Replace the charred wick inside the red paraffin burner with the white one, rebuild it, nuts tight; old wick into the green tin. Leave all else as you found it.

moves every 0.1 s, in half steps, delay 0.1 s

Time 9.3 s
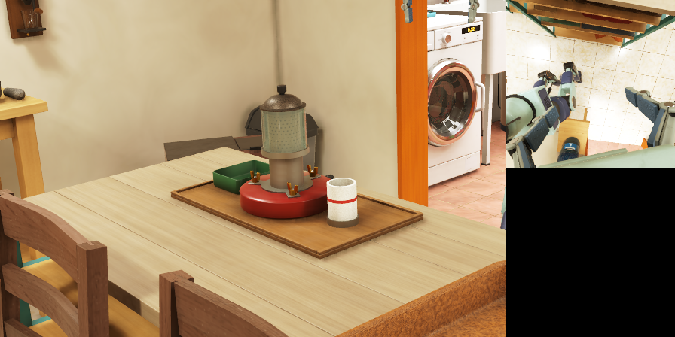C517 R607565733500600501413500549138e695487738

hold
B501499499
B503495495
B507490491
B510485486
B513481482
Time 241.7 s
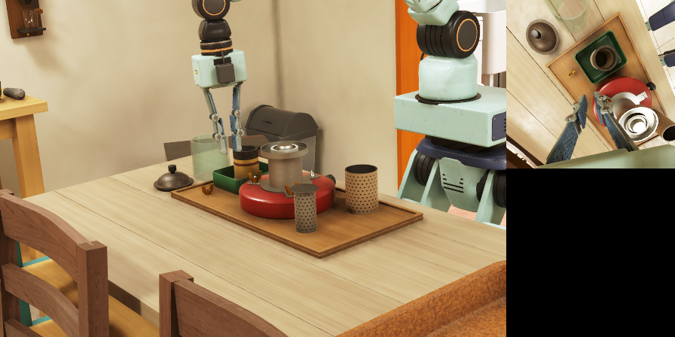C517 R480608649505600498591497542018e555504674

R473530515495386507500
R472530519497386505500
R472528519498388507500
R473528518500390506500
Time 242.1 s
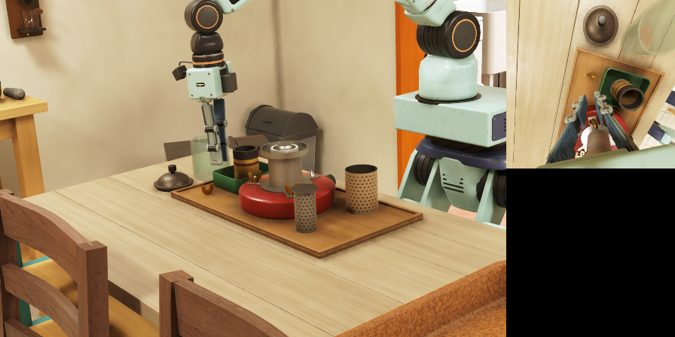C517 R474614654503600498527501596018e548507680

R474524519500392506500
R476516515500412503500
R482510513500438503500
R490506506500466503500
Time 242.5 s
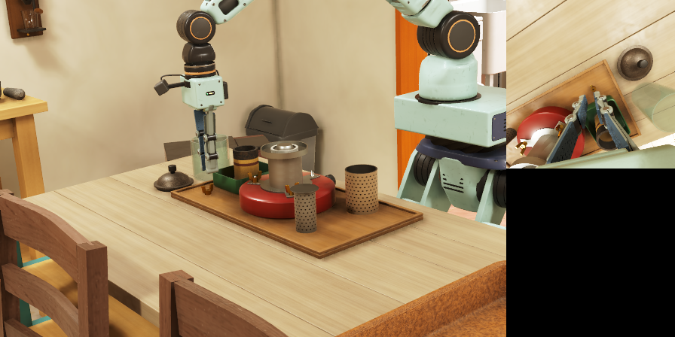C517 R469619658501600500453501588018e542510686

R497500503
R500498500500498500500
hold
R500502500
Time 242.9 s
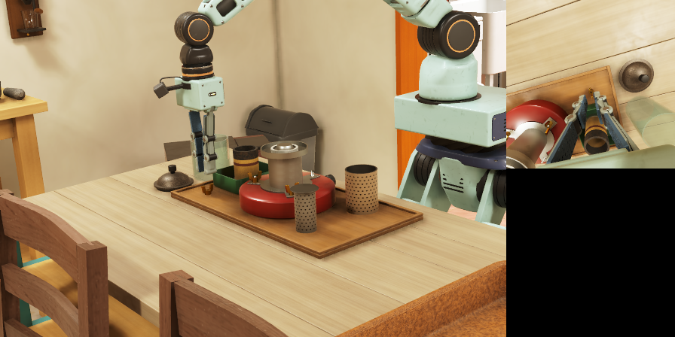C517 R468620658500600500440500580018e541511687

R500516500
R500532500
R501540502
R501540502
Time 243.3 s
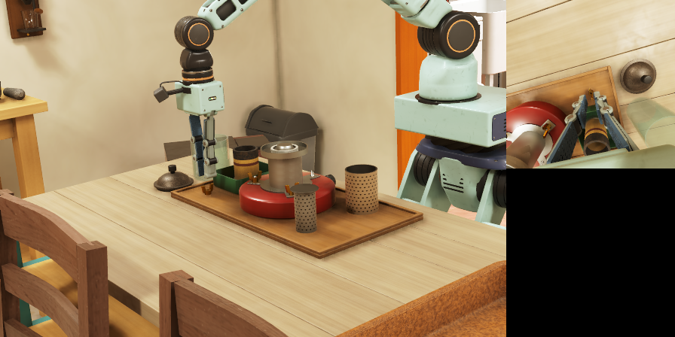C517 R468623658500600500440500580018e540512687

R500528500
R500516500
R500506500
hold
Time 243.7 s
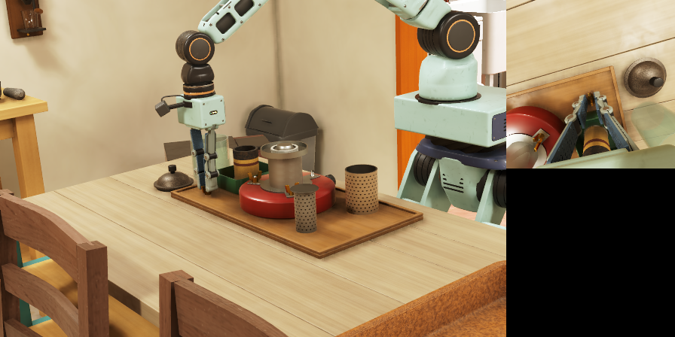C517 R468630659500600500440500580018e538515686

hold
R500498500500502500482
hold
hold
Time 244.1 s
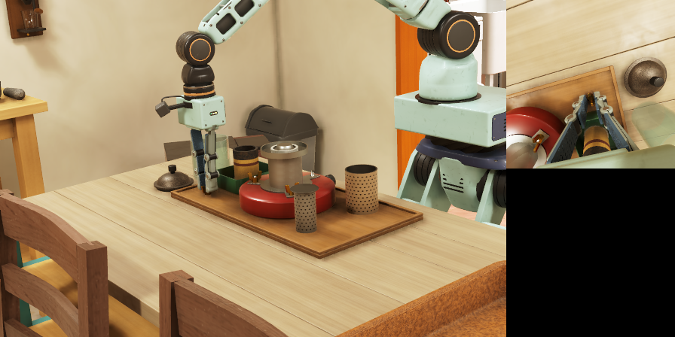C517 R468630659500600500440500580016e538515686

hold
hold
hold
hold
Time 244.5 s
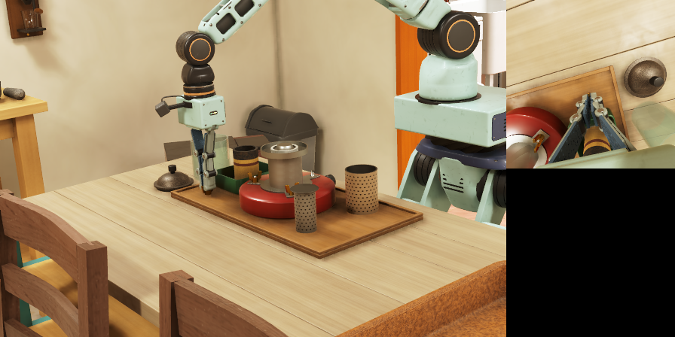C517 R468630659500600500441500580003e538515686

hold
R500492500
R503478500500494500500
R512454498501464502500
R525436495500430503500
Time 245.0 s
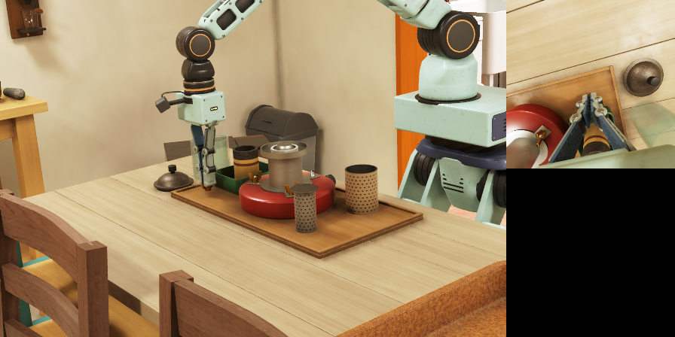C517 R468626659500600500436500577003e539514686

R540424492500408503500
R555422490500398503500
R565426489500394503500
R569430488501394502500
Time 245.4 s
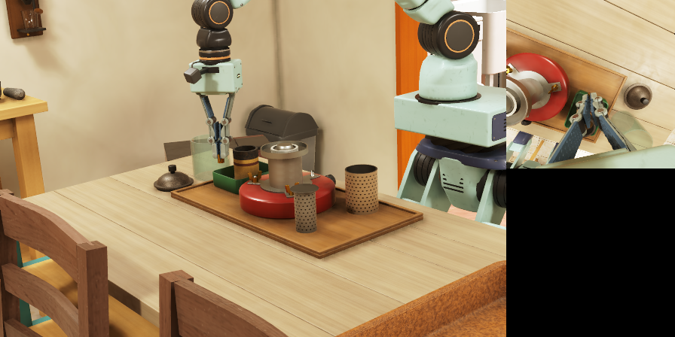C517 R478610656498600499402498518003e548502693

R572434486501394502500
R575440486501394502500
R582444485503392503500
R585450485503392503500
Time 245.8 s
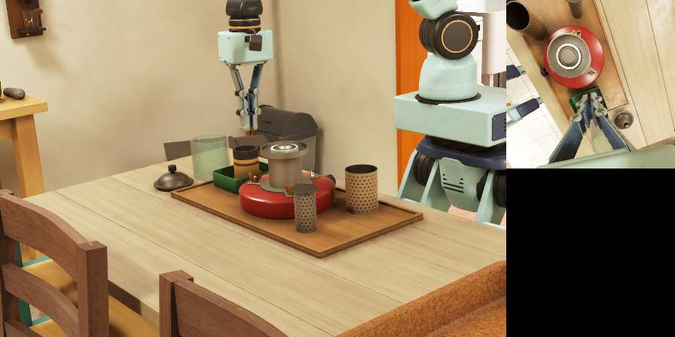C517 R494596653497600498419496441003e560492700

R588464483503394503500
R589478481503394503500
R588504483504394505500
R582534485504396505500
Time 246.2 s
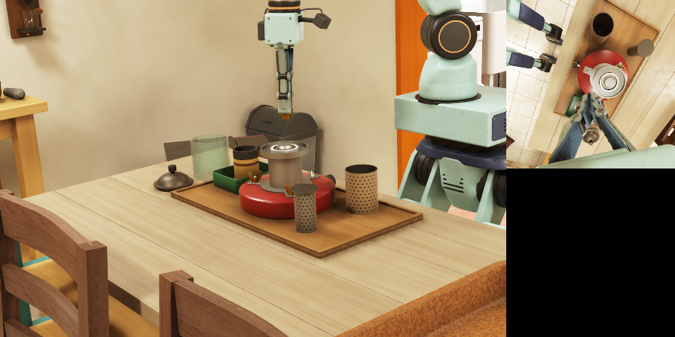C517 R513589649495600497487497401003e575484704

R558562490503400503500
R532574494503406503500
R515566495503426503500
R506544498500450503500
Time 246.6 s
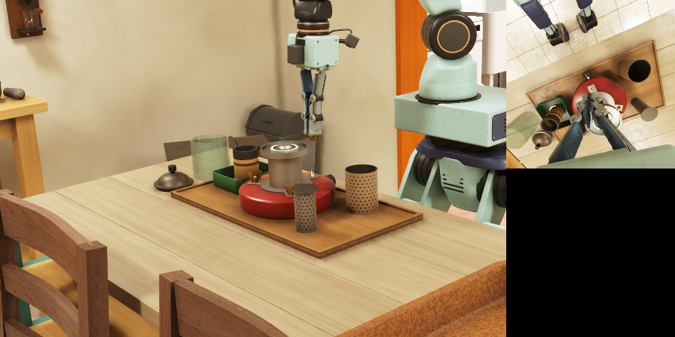C517 R524603647495600497556500417003e576483704

R503520500498474501500
hold
R500500500
hold
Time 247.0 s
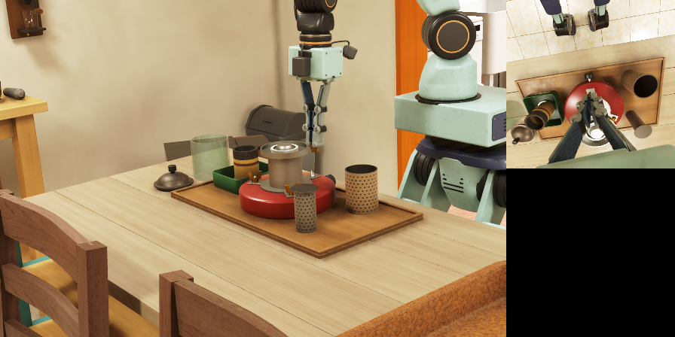C517 R524607647494600495569500428003e573485705

R499502498
R493516495501500502500
R489532491
R492538491
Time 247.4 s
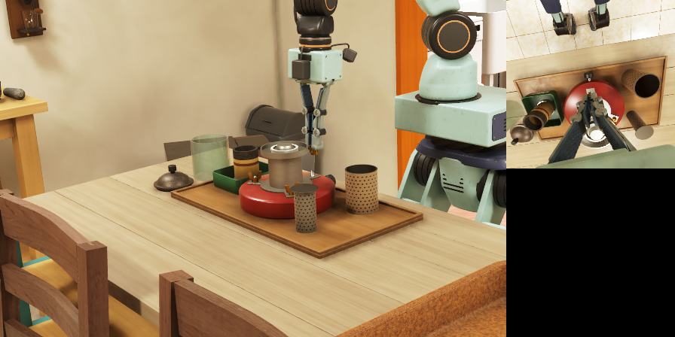C517 R524609646494600496569501428003e571485704

R495530494
R497520497
R500514500
R500512503
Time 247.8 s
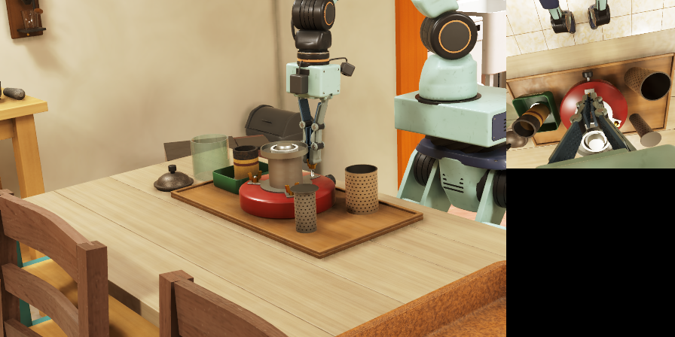C517 R523615645494600496569501428003e566488702

R500510500
hold
hold
hold
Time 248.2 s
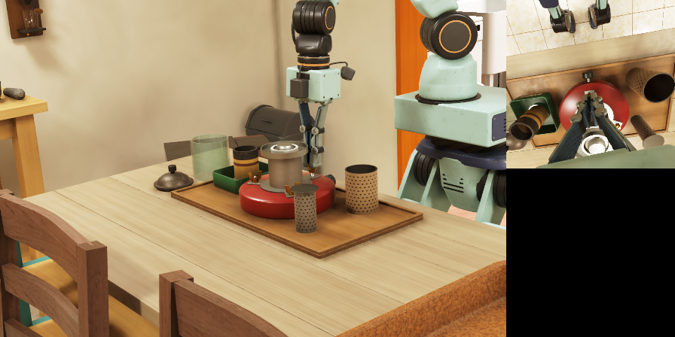C517 R523617645494600496569501428003e564489702

R499508498503500497500
R497514500505506493500
R497512500500538494500
R500504500497574500500
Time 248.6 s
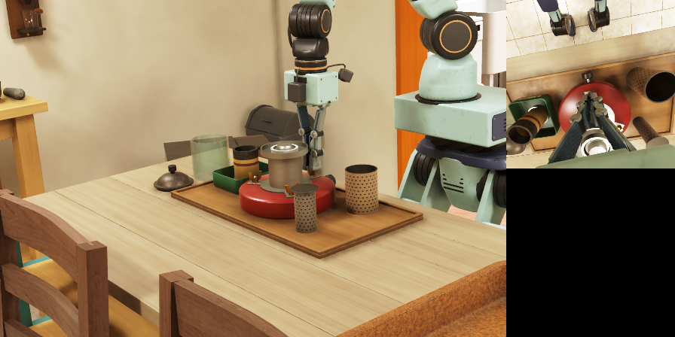C517 R522619644497600498565501424003e562490701

R500504500497598500500
R500504500493612498500
R501504502492614499500
R500504500493616498500
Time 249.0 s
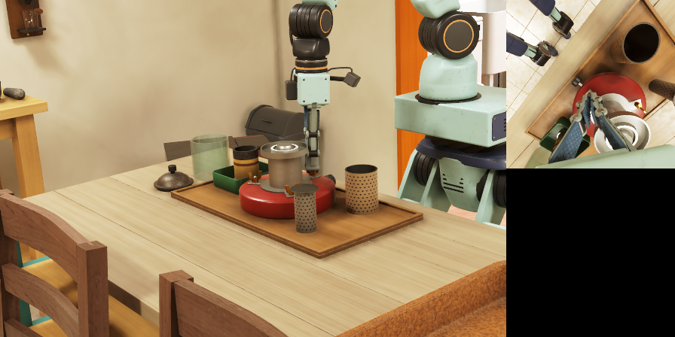C517 R522619645495600497497497400003e566489697

R500504500493616495500
R502504499492614494500
R502504499492616494500
R502504499492616494500
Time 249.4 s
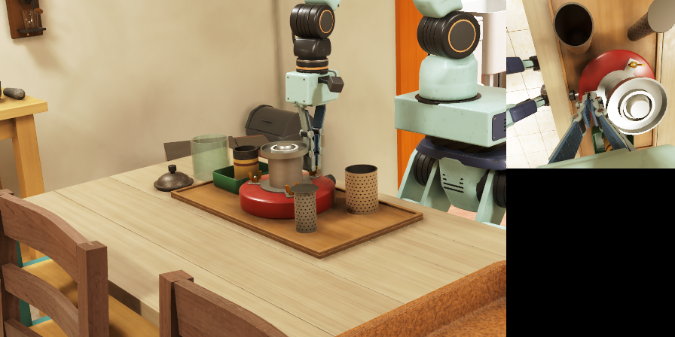C517 R522619645495600497422494438003e570488692

R502504499492614494500
R500504497493614495500
R500504497493616495500
R499504498492616497500
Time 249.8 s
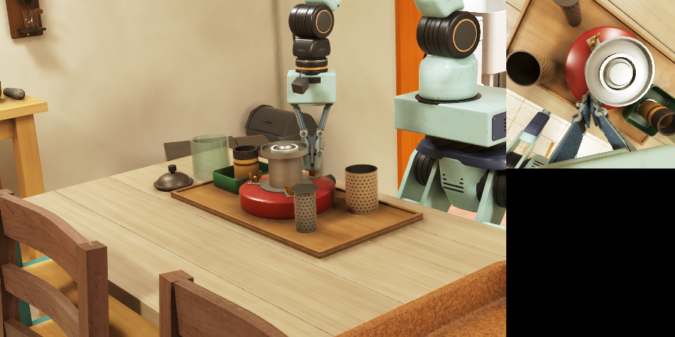C517 R522619645496600497402496519003e573487688

R499504498492614497500
R499504498492614497500
R499504498493616495500
R499504498493616495500
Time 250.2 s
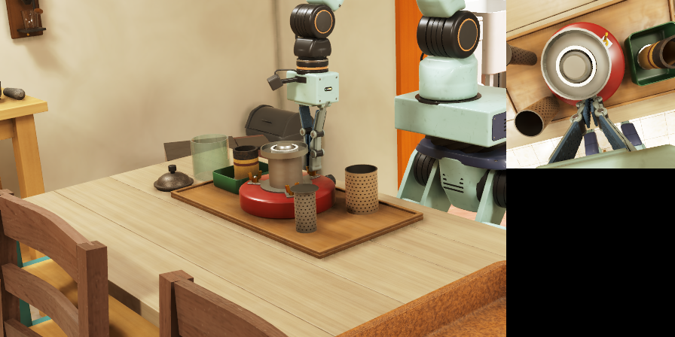C517 R523619645495600496450501586003e576487685

R499504498493616495500
R499504498492616494500
R499504498492614494500
R499504498492616494500
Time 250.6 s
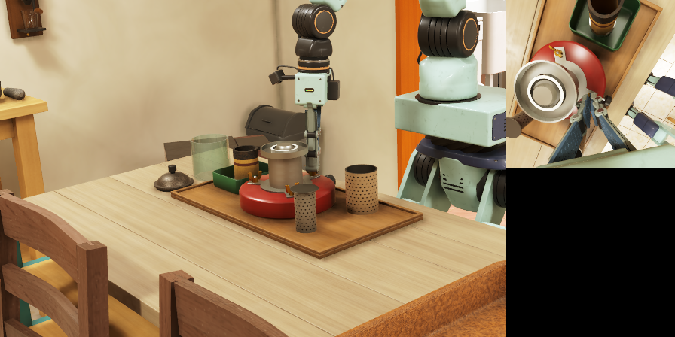C517 R523619645494600496533506594003e580487681

R499504498492616494500
R497504500492616494500
R498504501492614497500
R498504501492614497500
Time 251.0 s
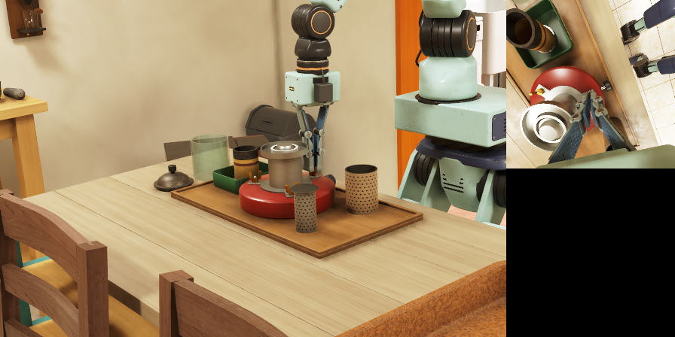C517 R522619645495600496593506536003e583488676

R500504500492616497500
R500504500493616495500
R500504500495606497500
R500504500495590497510
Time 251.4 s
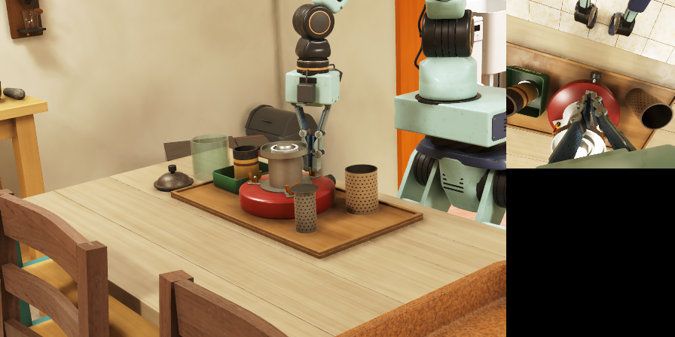C517 R522619645494600496589503454003e587489671

R500504500496556498505
hold
R500504500498504501500
R500502500
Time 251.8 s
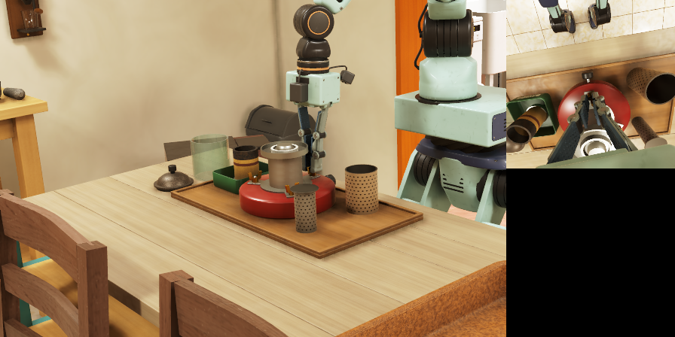C517 R522619645494600496569501428011e589490668

R501490502
R501478502501492502500
R504478505502450506500
R505490503504408507500
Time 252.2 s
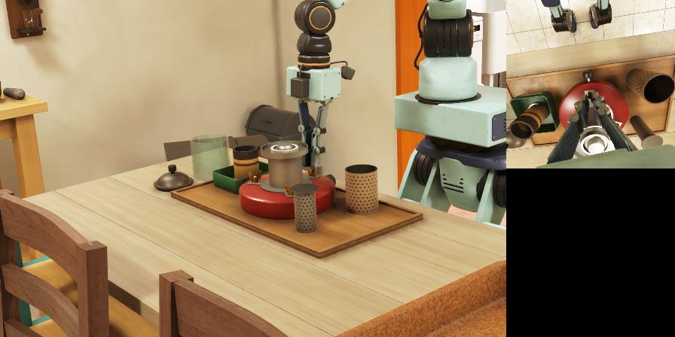C517 R523616645493600496574503432011e590489670

R504498505505390509500
R501500502506386510500
R502498499508384509500
R500500500509384508500
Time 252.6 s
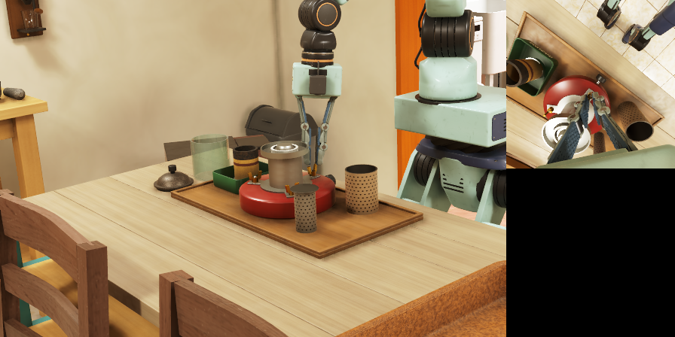C517 R523615645491599494599510509011e588486677

R500500500509384508500
R501500502509386508500
R500500500509386508500
R500500500509384508500
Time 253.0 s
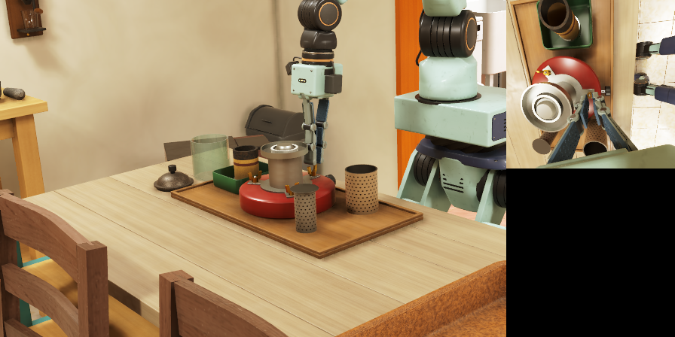C517 R524615645491599493556511582011e585485682

R500500500509384508500
R500500500509384508500
R500500500509386508500
R500500500509386508500
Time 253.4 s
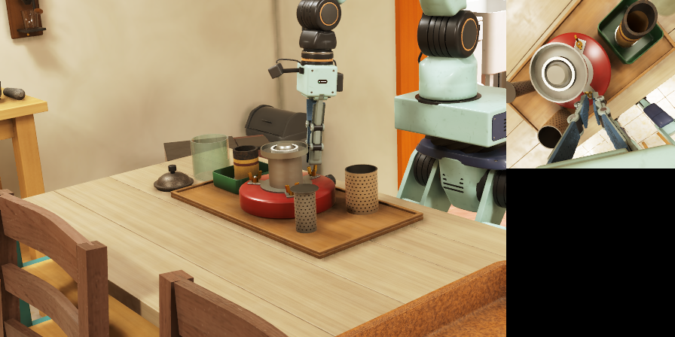C517 R523615645492599493472504596011e582485686

R500500500509384508500
R500500500509384508500
R500500500509386508500
R500500500509384508500
